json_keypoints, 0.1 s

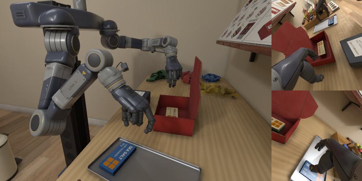R 407 -308 105, 1 1 -100, 99 -16 1, 59, tips 15 9 124, 24 83 125, 7 83 125, -10 40 66, -21 39 60. L 479 99 135, 0 1 -100, -33 94 0, 59, tips 15 -10 124, 23 -84 125, 6 -84 125, -9 -41 66, -21 -39 60. Base. Camera 525 -714 378, -27 90 -34, 96 28 -1
{"right": {"points": [406.2, -309.6, 224.5, 368.5, -302.0, 104.2, 446.5, -315.0, 104.9], "thumb": [15.2, 9.4, 124.3], "index": [24.2, 83.4, 125.4], "middle": [6.7, 83.4, 125.3], "ring": [-9.7, 40.1, 65.7], "little": [-20.9, 38.6, 59.7]}, "left": {"points": [478.4, 98.4, 255.3, 465.7, 136.3, 135.5, 491.7, 61.6, 135.2], "thumb": [14.9, -9.8, 123.9], "index": [23.3, -83.7, 125.2], "middle": [6.1, -84.1, 125.3], "ring": [-9.5, -40.5, 65.7], "little": [-21.1, -39.4, 60.0]}, "base": [0.0, 0.0, 0.000]}

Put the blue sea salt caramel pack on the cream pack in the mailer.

{"right": {"points": [368.1, -353.7, 210.1, 329.7, -343.6, 90.2, 406.6, -363.3, 90.1], "thumb": [15.3, 9.0, 124.3], "index": [24.3, 83.7, 125.4], "middle": [6.8, 83.8, 125.3], "ring": [-9.8, 40.2, 65.2], "little": [-20.6, 38.6, 59.7]}, "left": {"points": [478.6, 98.6, 255.1, 465.9, 136.7, 135.2, 492.0, 61.8, 134.9], "thumb": [15.3, -10.4, 124.0], "index": [23.3, -83.8, 125.2], "middle": [6.8, -84.1, 125.0], "little": [-20.9, -39.4, 60.1]}}
